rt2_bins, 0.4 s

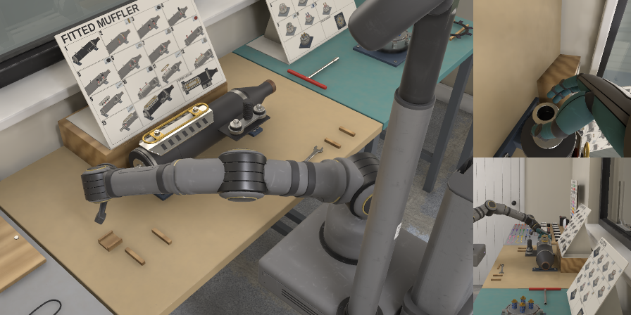R 569 225 887, 0 -70 -71, 100 0 0, 50, tips 13 8 105, 20 70 106, 5 71 106. Base. Camera -306 773 1828, 51 -55 -66, -74 -68 0

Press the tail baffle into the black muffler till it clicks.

0 128 135 127 117 127 128 95 128 128 128 128 128 128 128 128 128 128 128 128
